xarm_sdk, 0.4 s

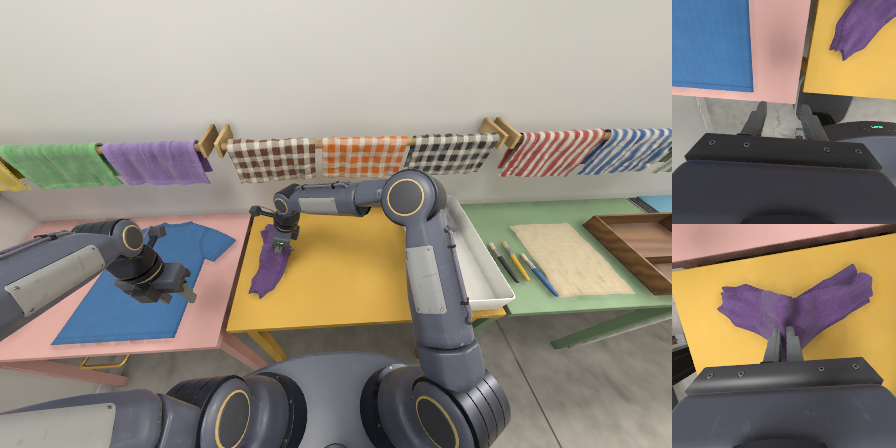R 486 162 87, 1 32 -95, 100 -5 0, 7. L 290 360 172, -1 0 -100, 0 -100 0, 48. Base. Head -3 49. Camera 51 -2 691, 66 -4 -75, -5 -100 0
right.set_servo_cartesian([485.8, 161.8, 87.0, -179.8, -18.7, 87.2])
right.set_gripper_position(51)
left.set_servo_cartesian([289.7, 360.5, 171.8, -179.7, 0.4, 0.0])
left.set_gripper_position(373)
base.move(0.0, 0.0, 0.0)
head.move(-3.0, 48.7)

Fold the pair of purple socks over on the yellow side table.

right.set_servo_cartesian([474.3, 138.2, 133.2, -179.7, -14.1, 87.7])
right.set_gripper_position(44)
left.set_servo_cartesian([289.7, 360.4, 171.7, -179.7, 0.4, 0.0])
base.move(-0.1, 0.2, 0.0)
head.move(-3.1, 48.7)
